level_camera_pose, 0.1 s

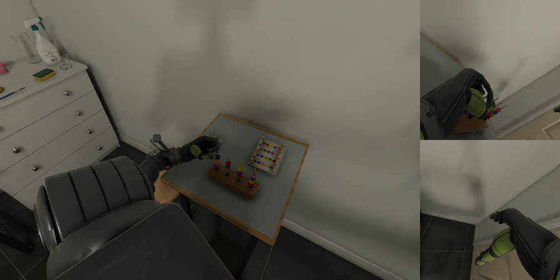R 513 241 -12, 0 100 0, 78 0 62, 96, tips 15 -12 123, 21 106 124, 4 106 125, -13 107 122, -28 104 102. L 32 504 438, 85 -15 -50, -49 8 -87, 0, tips 17 -40 107, 19 -53 109, 6 -43 75, -10 -40 66, -22 -39 59. Base. Head 51 46. Camera 636, 0 72 70, 100 0 0
R628560247500600500578500562096t500500500i500500500m500500500r500500500l500500500 L508626359585485450451508413000t500500500i500500500m500500500r500500500l500500500 B500500500 E500500

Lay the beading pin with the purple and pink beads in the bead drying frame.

L508625359585485450451508413000t501497496i501506496m500500497r500500497l501500497 E499500
